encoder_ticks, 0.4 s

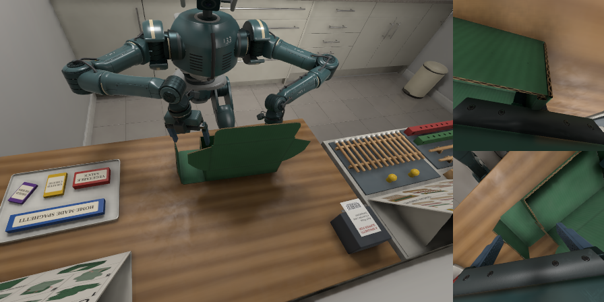R joints 95 47 -85 109 -82 85 -89, 440 -143 125, 7 20 -98, 46 86 21, 110. L joints 90 48 -101 117 62 -71 72, 482 175 23, 41 -2 -91, 5 100 0, 10. Torso joints 243. Base. Camera 957 -220 712, -59 25 -77, 27 96 10
3125,2580,1084,3293,1114,3015,1040,110,3071,2598,902,3374,2750,1235,2864,10,243,0,0,2048

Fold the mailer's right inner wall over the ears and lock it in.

3074,2630,1093,3214,1131,2992,632,110,3061,2597,894,3373,2726,1245,2876,9,242,0,0,2048
